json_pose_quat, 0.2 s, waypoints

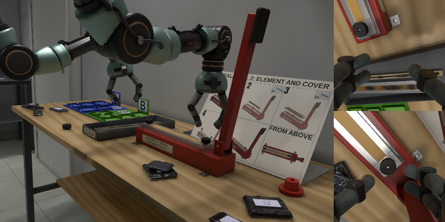R 619 -145 133, 0 1 -100, 78 -62 0, 36, tips 0 -27 145, 12 26 147, -12 26 147. L 560 192 153, 25 -4 -97, -89 39 -24, 47, tips 0 33 145, 12 -31 147, -12 -31 146. Base. Camera -8 -686 324, 64 74 -19, 76 -65 4
{"right": {"position": [0.619, -0.145, 0.133], "rotation": [0.003, -0.901, -0.434, -0.002], "gripper": 0.036, "thumb": [0.000, -0.027, 0.145], "index": [0.012, 0.026, 0.147], "middle": [-0.012, 0.026, 0.147]}, "left": {"position": [0.560, 0.192, 0.153], "rotation": [0.091, -0.547, 0.828, -0.087], "gripper": 0.047, "thumb": [0.000, 0.033, 0.145], "index": [0.012, -0.031, 0.147], "middle": [-0.012, -0.031, 0.146]}, "base": [0.000, 0.000, 0.000]}

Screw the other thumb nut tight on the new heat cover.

{"right": {"position": [0.606, -0.140, 0.141], "rotation": [0.025, -0.890, -0.454, -0.029], "gripper": 0.040, "thumb": [0.000, -0.029, 0.146], "index": [0.012, 0.028, 0.147], "middle": [-0.012, 0.028, 0.147]}, "left": {"position": [0.521, 0.218, 0.153], "rotation": [0.130, -0.578, 0.796, -0.124], "gripper": 0.057, "thumb": [0.000, 0.041, 0.145], "index": [0.012, -0.039, 0.147], "middle": [-0.012, -0.039, 0.146]}}
